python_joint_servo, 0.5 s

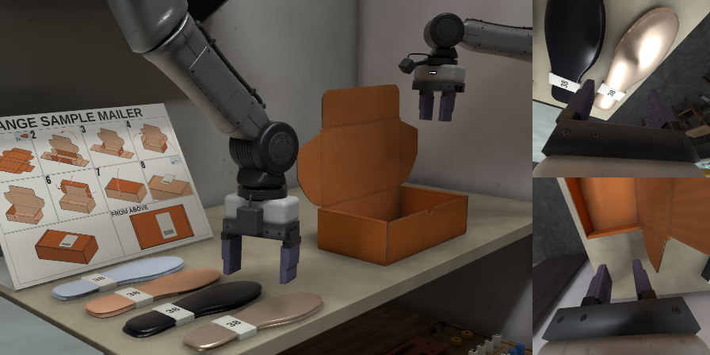R joints 8 45 -42 129 44 -95 -48, 295 -204 1035, -4 12 -99, 97 26 -1, 35. L joints -13 71 -74 116 4 -48 25, 38 384 877, -3 6 -100, -83 -56 -1, 76. Torso joints 596. Base. Camera -760 857 1193, 84 -51 -20, -52 -85 -1
right.servo_j([0.141, 0.777, -0.737, 2.253, 0.764, -1.662, -0.846])
right.gripper.move(0.035)
left.servo_j([-0.231, 1.231, -1.285, 2.021, 0.078, -0.846, 0.442])
left.gripper.move(0.076)
torso.move(0.596)
base.move(0.000, 0.000, 0.000)

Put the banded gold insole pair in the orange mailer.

right.servo_j([0.140, 0.776, -0.737, 2.251, 0.762, -1.661, -0.844])
left.servo_j([-0.200, 1.263, -1.372, 1.883, 0.005, -0.699, 0.116])
